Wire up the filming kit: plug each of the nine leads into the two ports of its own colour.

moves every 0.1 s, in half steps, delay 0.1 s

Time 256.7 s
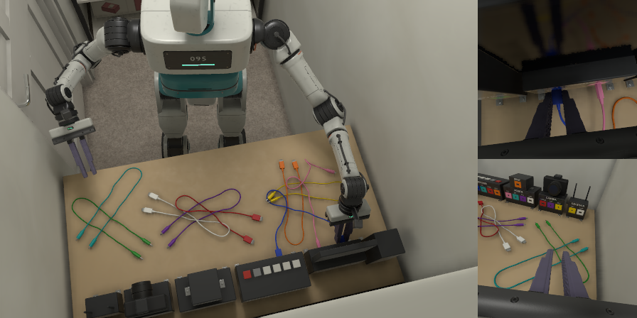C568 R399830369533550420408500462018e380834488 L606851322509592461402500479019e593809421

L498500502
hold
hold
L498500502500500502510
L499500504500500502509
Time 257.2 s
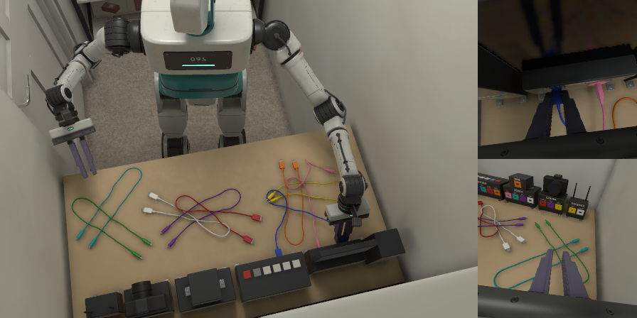C568 R399830368533550420408500462018e380834488 L606851322509591459402500479019e593810422

hold
hold
hold
hold
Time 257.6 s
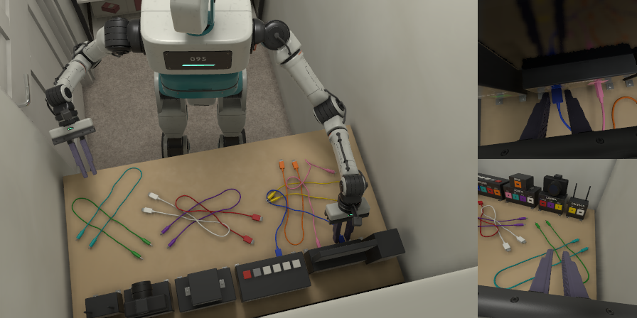C568 R399830369533550420408500462018e380834488 L606851323509591459402500479028e594810422

R504500499 L500496500
R510502497502500500500 L501486504
R529504490504498501500 L497468508
R556506482509496505500 L492446515498500500500
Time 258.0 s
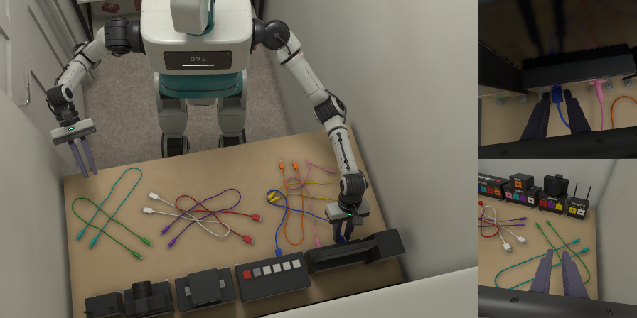C568 R400830368533551420408500462018e379834486 L606849323509591459402500479028e594809422

R579508473513496506500 L477442521494502499500
R599510469517496508500e473498401 L456456530490502497500
R608512465517496508500e485502375 L431474540483502496500
R612512465517496508500e504502360 L409484546475504495500
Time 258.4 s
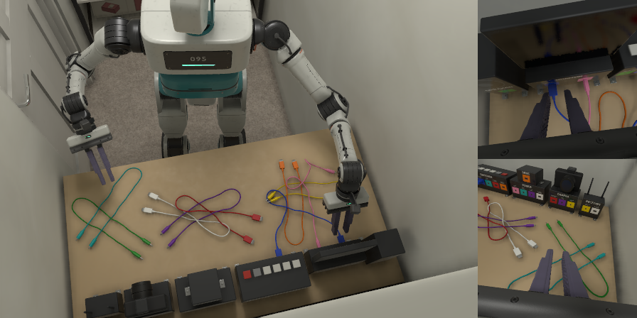C568 R419832362533560427409500459018e374834465 L598838329510588453402500480028e598812429

R612512465519494508500e529504355 L398488552473504496500
R612510465519494508500e558504357 L392486555471504498500
R612512465519494508500e577502367 L392486553471504498500
R614512465517494508500e589496379 L390488553471504498500
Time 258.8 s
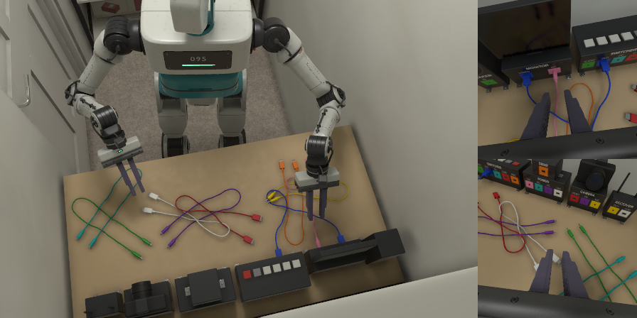C568 R444835354531572437410500456018e385835434 L576834340512576436402500482028e598822442

R614510465517494508500e597488394 L390488553471504496500
R615510467517494508500e603480408 L390486555471504496500
R615510467517494508500 L400484552473504497500
R613512467517494510500 L413486544478504499500
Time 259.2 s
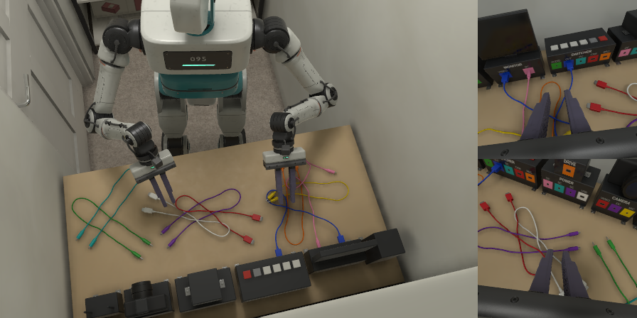C568 R469837347527582449412500453018e407830413 L552831352512559420401500485028e592831448

R612510465517494510500 L436490533484504498500
R612510465517494508500 L462496519492502499500
R612510465517494508500 L483498506496502501500e496502499
R612512465517494508500
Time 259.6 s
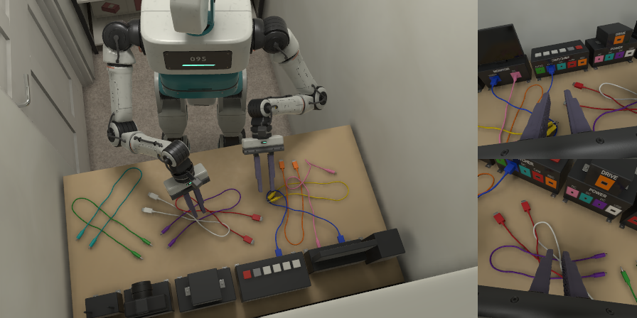C568 R493840339522590462414499449018e431819401 L540829358511551414401499486028e587835449

R605510468515496506500
R591508472513496504500 L500500500500500500500
R566506481508496503500
R539506491504498501500
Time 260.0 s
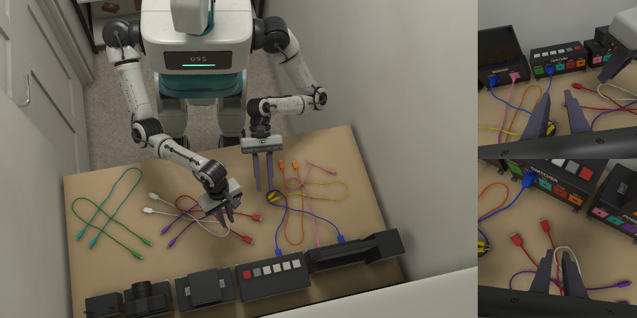C568 R514841333517595473416499446018e451802397 L540829358511550414401499487028e587835449

R518504496e510482497 L500500500
R506502497
hold
hold
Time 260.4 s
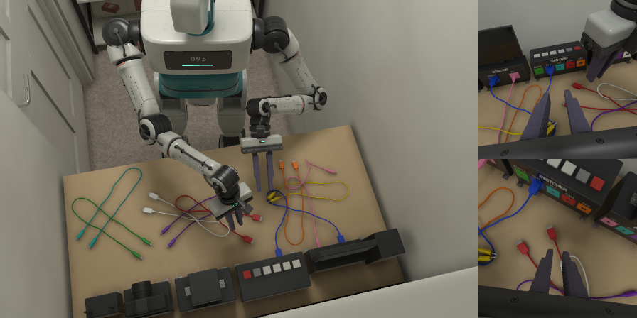C568 R517842332516595474416499446018e452800397 L540829358511550414401499487028e588835449

hold
hold
Re489488489
Re480478483
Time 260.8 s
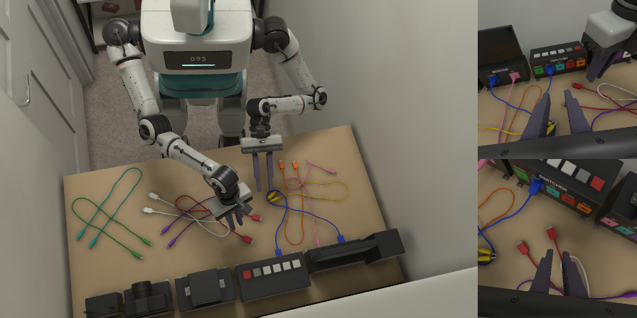C568 R517842332517595474416500446018e451799396 L540829358511550414401499487028e588835449

Re480478485 L500500500
Re484480488
hold
hold
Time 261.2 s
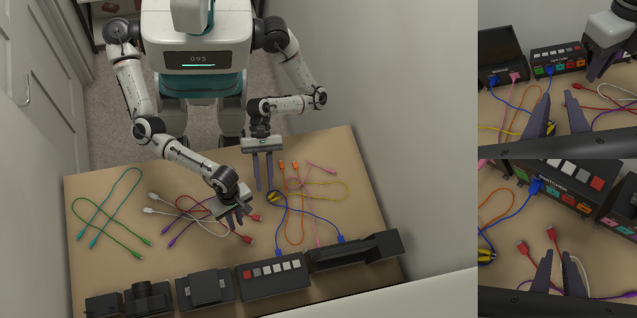C568 R517842332516595474416500446018e448795394 L540829358511550414401499487028e588835449

hold
B500500503
B500500512
B500500525
R504500499500498500500 L502500500 B500500537
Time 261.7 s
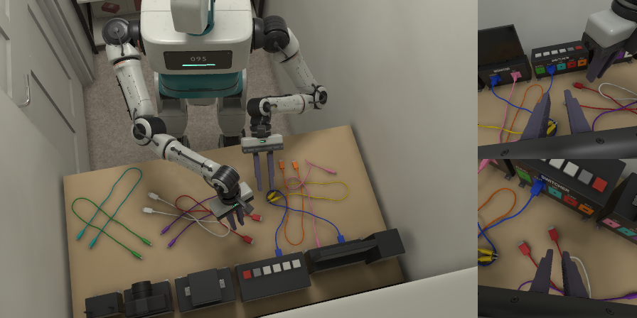C568 R521842333517595474417500444018e451795392 L543829360513550414401499484028e589835453

L502500502 B500500548
R502498502 L502500502 B500500557
B500500564
B500500570
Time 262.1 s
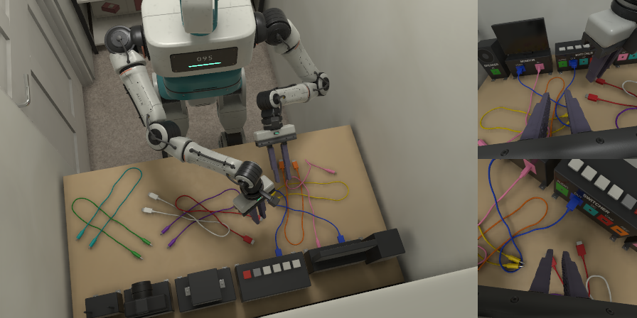C568 R544842340521595478427500431018e466795388 L561829370526550417405499469028e592835472

B500500574
R502500500 B500500576
B500500576
B500500573
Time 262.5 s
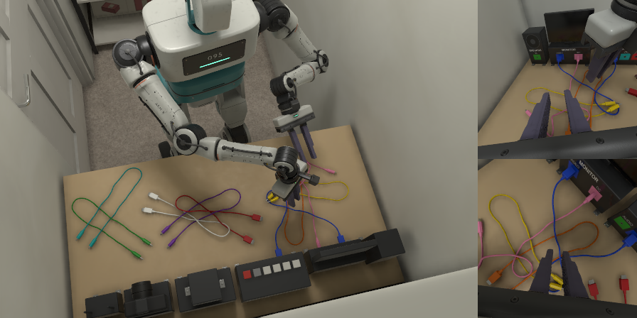C568 R574842358526595483445500417018e488795387 L584829391544550425414499449028e591835497

B500500568
L500500500 B500500562
B500500554
R498500500 B500500544
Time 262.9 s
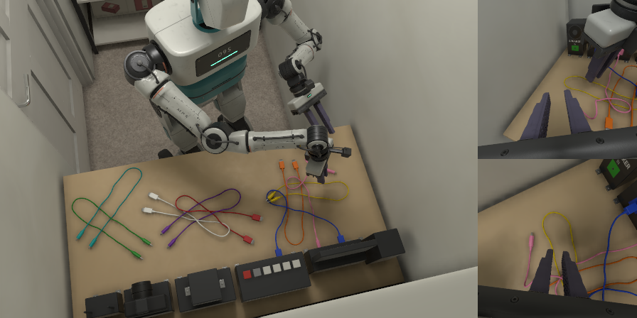C568 R597842379529595488463500407018e506795390 L600829413558550436426499432028e586835517

R498500498 B500500533
L500500498 B500500521
B500500509
R498500498 L498500498
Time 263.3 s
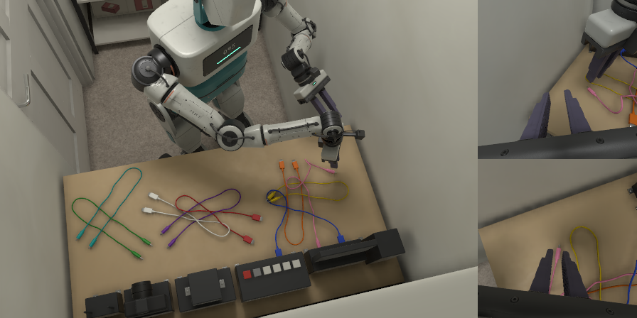C568 R605842389530595491471500404018e512795392 L605829424564550441433499426028e583835524

L498500498
hold
hold
R499506494500506500500
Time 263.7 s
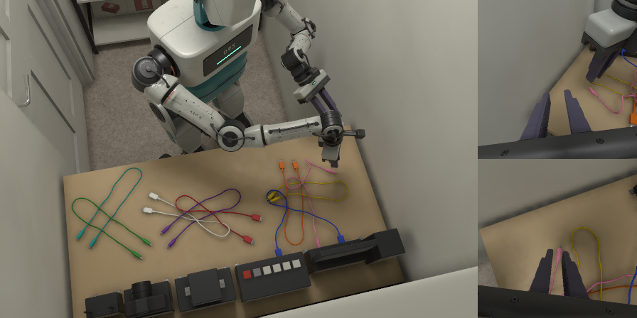C568 R605842389530595491471500404018e512795391 L605829424564550441433499426028e583835524

R498516486500510500500
R501536490
R501556496
R500566500
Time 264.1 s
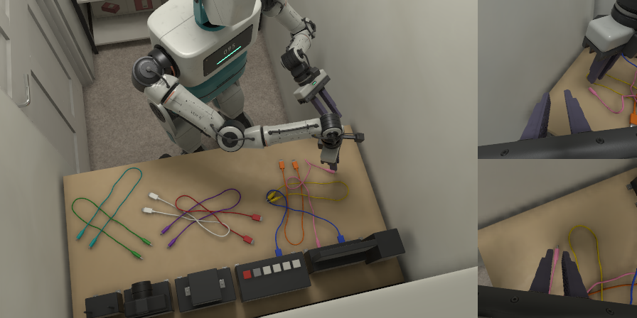C568 R605848387529595490467500406018e511798392 L605829424564550441433499426028e583835524

R500562500
R500542502
R500522500
R500508500
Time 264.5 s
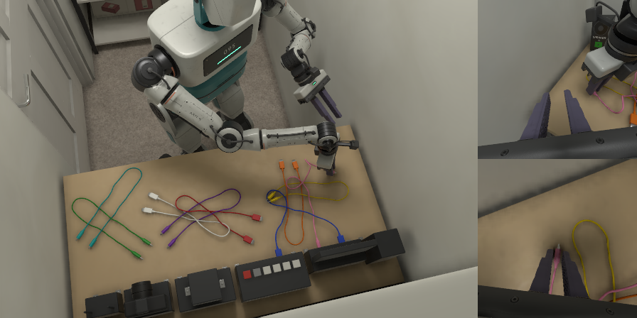C568 R605859387529595490467500406018e510802393 L605829424564550441433499426028e583835524

hold
hold
R500500500500500500482
hold
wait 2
